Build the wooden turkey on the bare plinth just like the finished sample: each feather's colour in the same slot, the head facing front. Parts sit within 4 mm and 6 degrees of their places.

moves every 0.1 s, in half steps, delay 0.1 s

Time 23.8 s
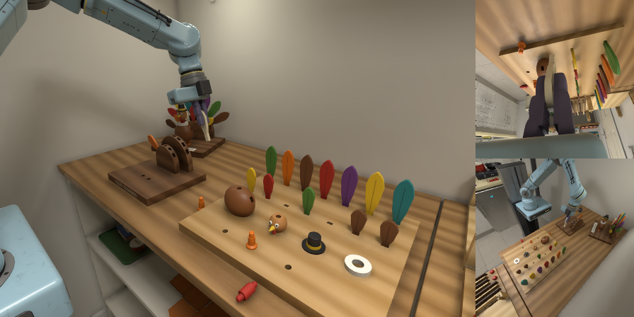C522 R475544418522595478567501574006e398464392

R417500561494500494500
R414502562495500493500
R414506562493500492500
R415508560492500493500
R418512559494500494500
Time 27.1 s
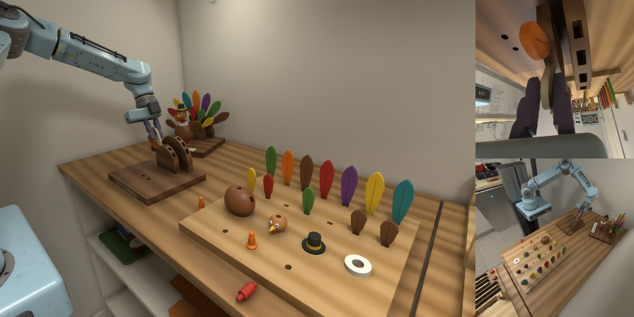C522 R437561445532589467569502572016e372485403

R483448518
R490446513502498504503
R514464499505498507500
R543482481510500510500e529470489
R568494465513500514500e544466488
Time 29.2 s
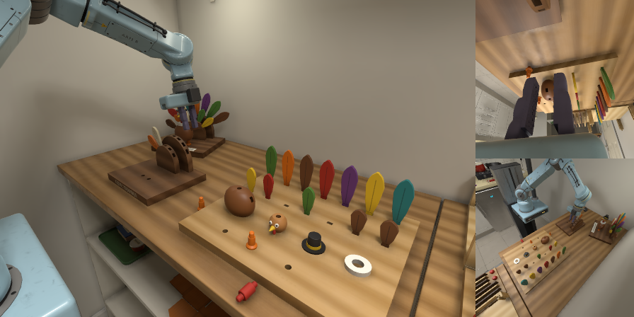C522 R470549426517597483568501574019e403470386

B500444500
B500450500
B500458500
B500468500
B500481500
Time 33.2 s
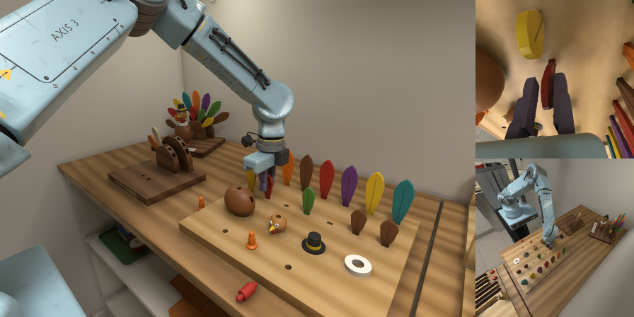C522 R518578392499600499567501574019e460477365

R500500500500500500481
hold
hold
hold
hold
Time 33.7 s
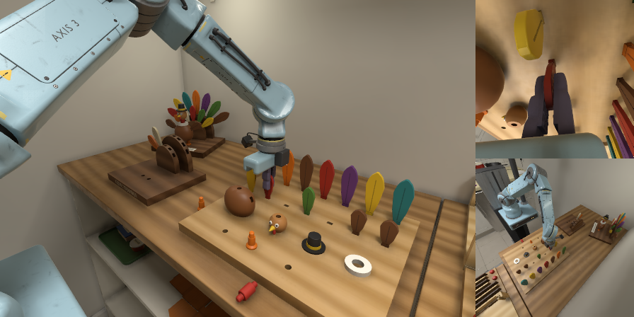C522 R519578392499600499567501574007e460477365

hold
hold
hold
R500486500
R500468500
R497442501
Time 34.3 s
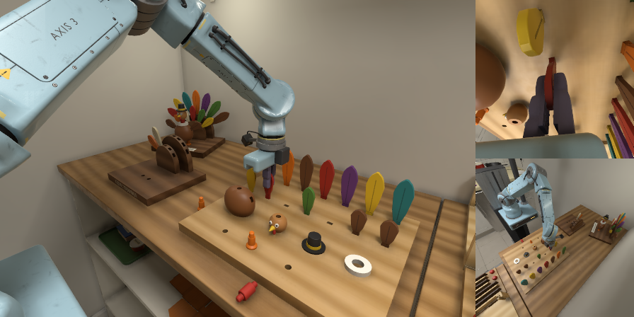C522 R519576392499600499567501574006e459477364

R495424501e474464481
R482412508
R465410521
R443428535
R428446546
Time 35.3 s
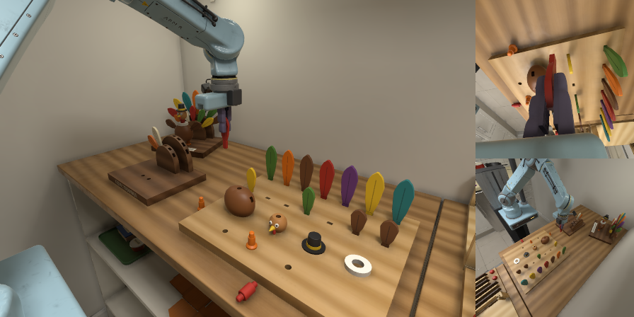C522 R489546410500600499567501574006e436463358

R410496557
R407498558
R411500555e450524515
R410502557
R410504557
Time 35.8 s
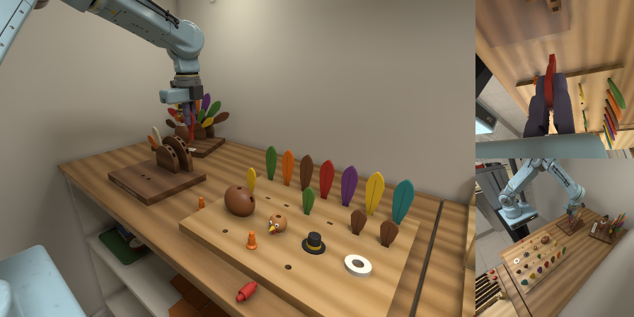C522 R464545425500600499568501574006e422467361

R416508554
R418514550502502501500
R440520537
R468522521
R487520511
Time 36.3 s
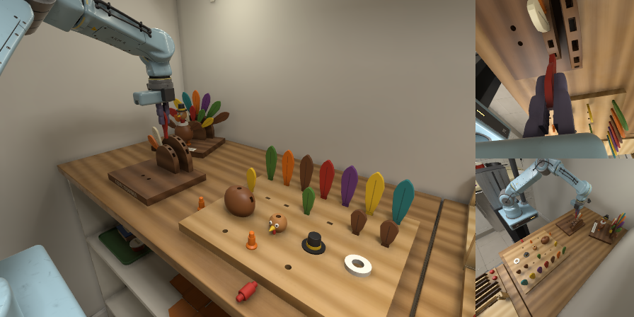C522 R444549438500600499568501573006e413476366

R495514504
hold
hold
hold
R500508500498500499500
R500514500
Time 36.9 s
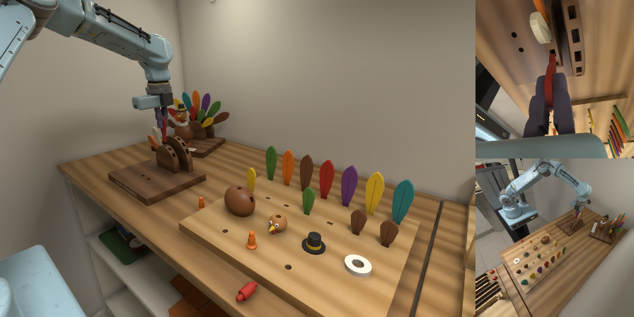C522 R443552439499600499568501573006e412478367

R500518500
R500520500
R502522501
R502524501499500502500
R502518501
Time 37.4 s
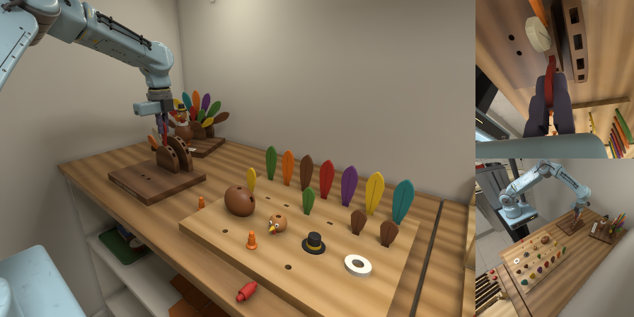C522 R443557439500600499568501573006e412480368

R502512501
R500506500498500499500
hold
hold
R500500500500500500510
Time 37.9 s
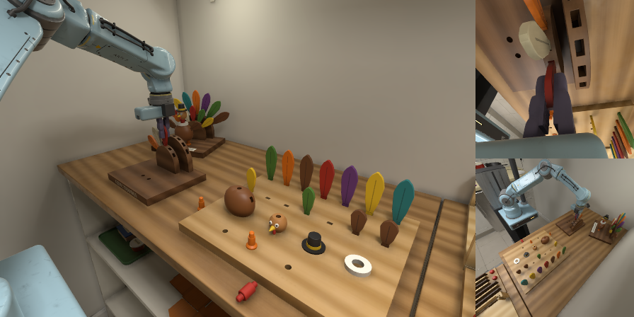C522 R443559439499600497568503573006e412482369

hold
hold
hold
R499498502
R501486503
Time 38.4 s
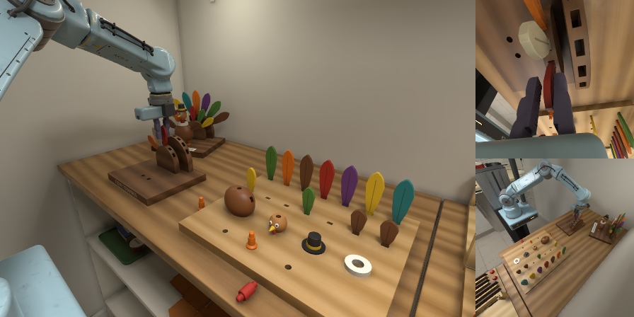C522 R444559439499600497568503573016e412482369

R505470503
R506452501
R509442496500500500503
R532454479502500501503
R561476461500500500503
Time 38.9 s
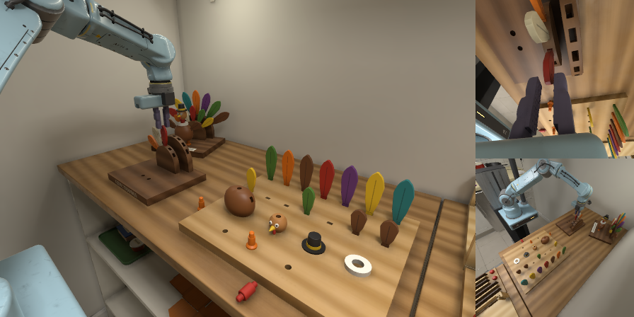C522 R445550439499600497568503573016e414478367

R579492451
R583498444e528470484
R587502439e531472486
R588504442e538474485
R589504440500500500500e542478487
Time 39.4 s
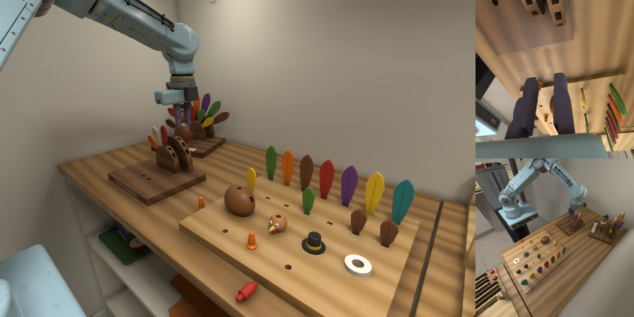C522 R465547425499600498568502573019e422469363

R590504439
R590506439
R591508441501498498500
R588508442
R589508440
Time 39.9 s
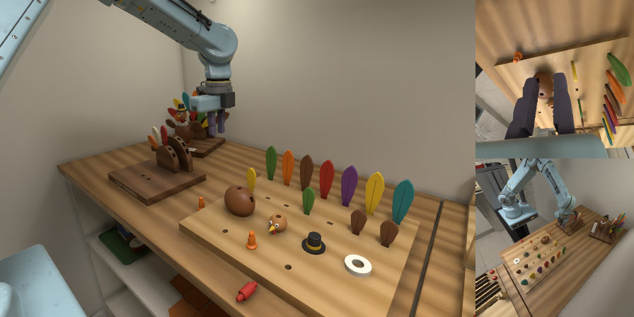C522 R490548409499600498567502574019e435464359

R589510440
R590512439
R587512441
R589514440
R588518442
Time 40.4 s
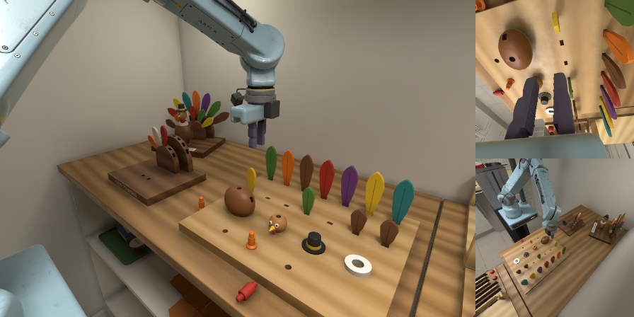C522 R515551392499600498567502574019e451463356

R588524442501498498500
R582534445e562526496
R569544452
R545548470
R520542489
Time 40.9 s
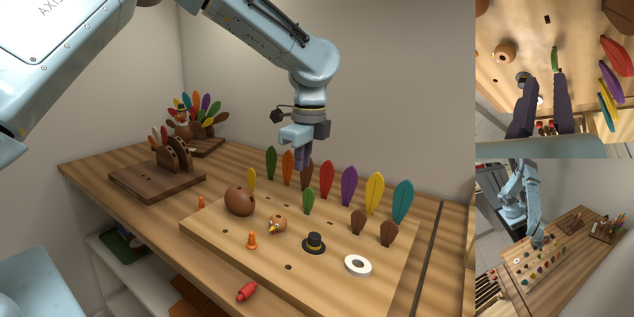C522 R537560377500600499567501575019e469469354

R506528497
R501516498
hold
hold
hold
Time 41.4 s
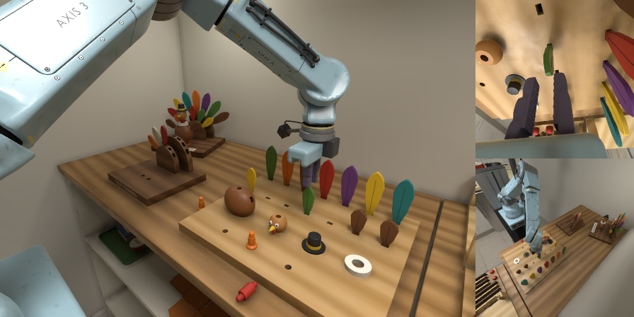C522 R540566375500600499567501575019e473473356

R499510502
R500522500500502500500
R498536499
R498544496
R496540495
R496528495
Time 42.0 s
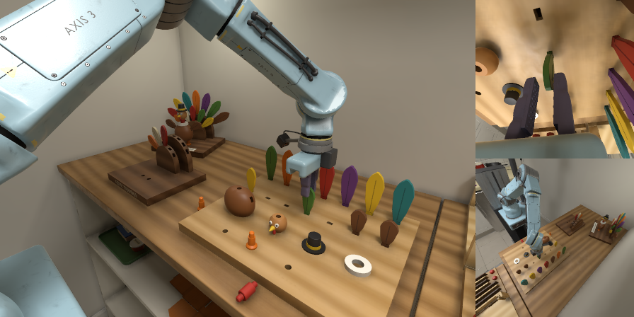C522 R539572375500600499567501574019e474476357

R497518498
R500510500
hold
R500500500
R500500500500500500481
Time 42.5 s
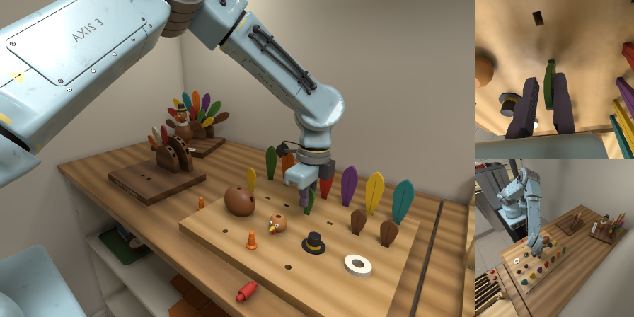C522 R539578375500600499567501574019e475478358

hold
hold
hold
hold
hold
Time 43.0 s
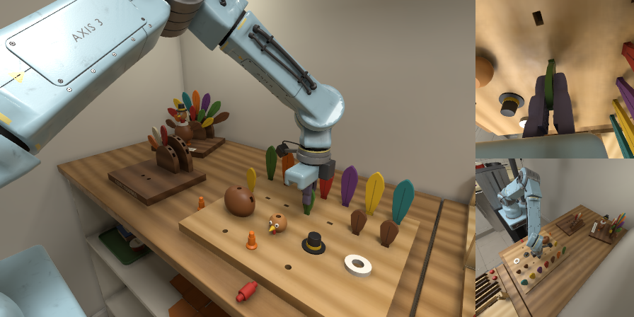C522 R539578375500600499567501574006e475478358

hold
hold
R500484500
R497468501
R487454506502500501500
R470450515502500504500
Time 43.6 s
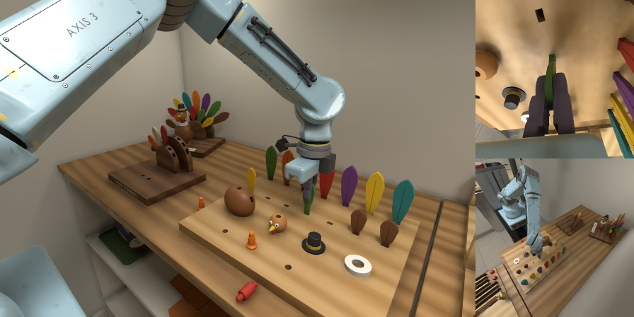C522 R538573375500600499567501574006e474476357

R447452532503500506500
R424458549507500508500
R410464557510500510500
R407468558511500513500
R409470559511500513500e449476496
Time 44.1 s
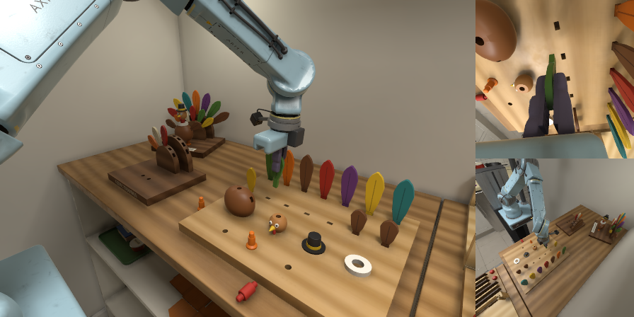C522 R520562386493600506567501574006e463466355

R409472559509500512500
R406470559509500512500
R409472559512500511500
R409474559512502511500
R406474559511502513500
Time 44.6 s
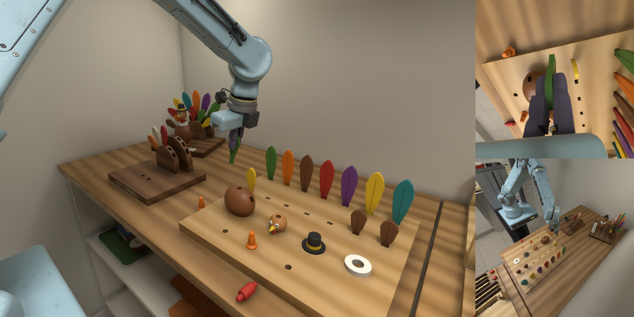C522 R495554402482597515568501574006e450460353

R409476559509500512500
R409478559510500510500
R405482561512500511500
R408488560512500511500
R411500560510500510500
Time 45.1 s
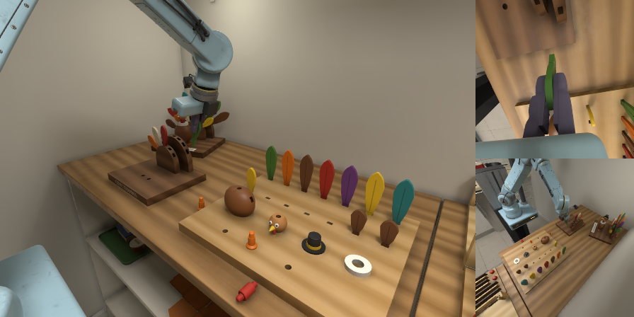C522 R469548419472593525568501573006e439457352

R418514555508500509500e468518521
R444526542506500506500
R469534526502500504500
R484526512
R495514504
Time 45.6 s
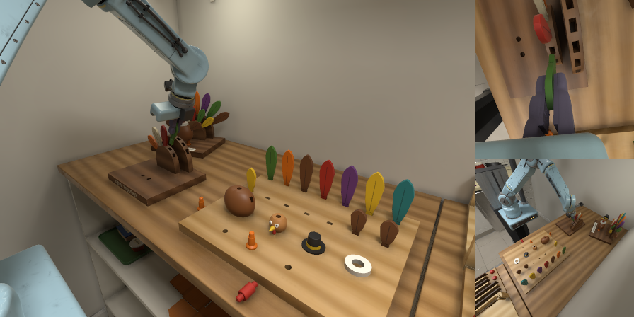C522 R453554430466589529568502573006e433462357

hold
R500502500
R500500500
hold
R500502500
R496506502501498498500
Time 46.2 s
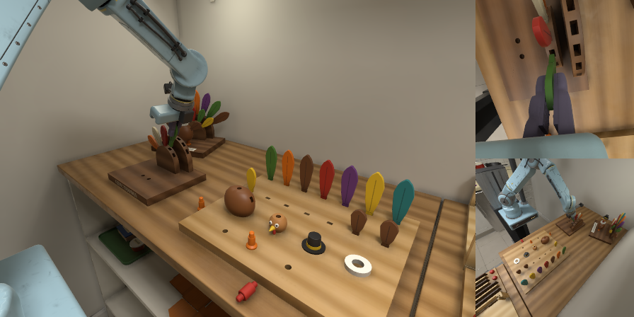C522 R452555431466589530568502573006e432463358

R495512504
R493516505499500497500
R494518506
R493518508500500500500
R493520508499498502500
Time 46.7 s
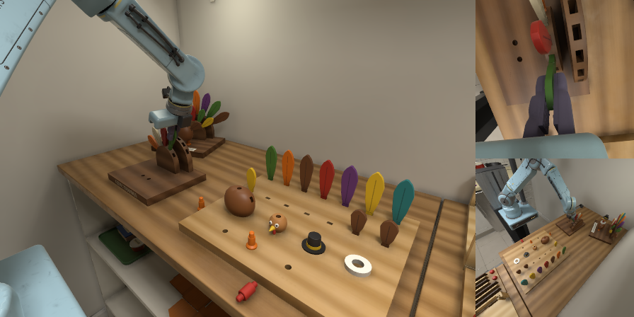C522 R451559432467590529568501574006e431465360

R494516506
R497512505
R499504502
hold
hold
R500502500500500500510
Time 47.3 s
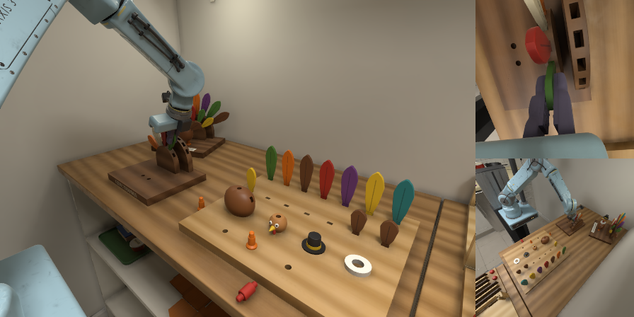C522 R450561433466590529567502574006e432467362

hold
hold
R500500500
R504492498
R511480497
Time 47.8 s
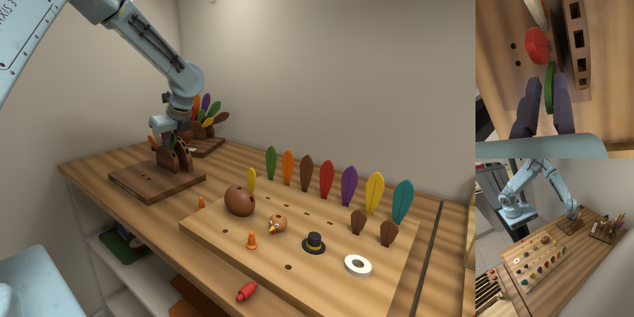C522 R450562433466590528567502574016e432467362

R520458489
R532434477498500499500
R550428464494500494503
R572446454488500489503
R588474451486500485503
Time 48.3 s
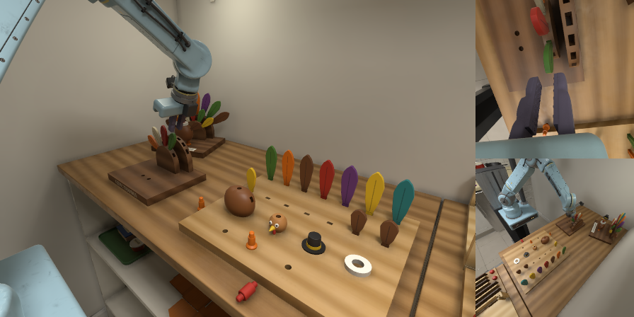C522 R458548428468591527567502574016e434460356

R600496449485500482500
R602510450485498482500e525510509
R605518449485500482500
R602526450483500481500
R602532450483500481500
